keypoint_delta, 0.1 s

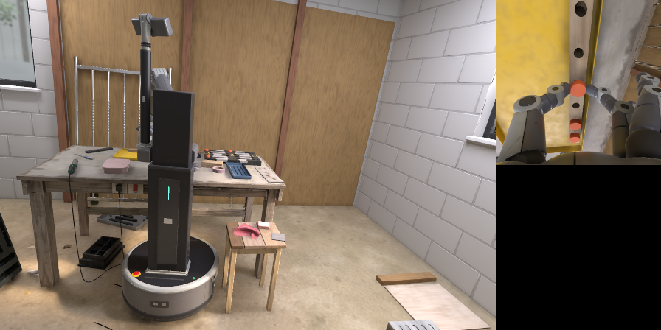R -703 546 2108, -1 100 8, -18 -8 98, 25, tips 0 -25 175, 30 107 170, 0 23 177, -30 108 170. Base. Camera 600, 3 28 96, 99 -11 0

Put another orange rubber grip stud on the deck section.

R526467499497499516502501486t500517493i500492504m500473489r500500500 B500500500
